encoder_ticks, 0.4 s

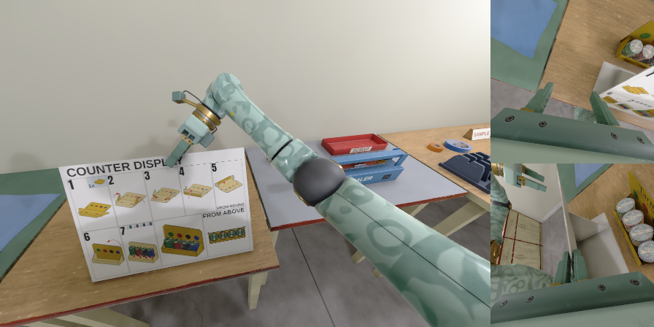R joints 83 -13 -41 49 134 -120 -165, 482 159 1112, -44 65 -61, 86 12 -50, 8. L joints 124 107 -90 126 130 -123 -105, 333 500 1098, 32 9 -94, 26 -97 -1, 70. Torso joints 317. Base. Camera 159 -4 1363, 77 -4 -64, -5 -100 0
2994,1899,1579,2603,3567,677,174,8,3464,3261,1023,3482,3530,648,858,70,317,0,0,2048

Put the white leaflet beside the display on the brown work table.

3012,1923,1585,2602,3608,642,192,49,3463,3260,1024,3483,3531,647,860,70,317,0,0,2048
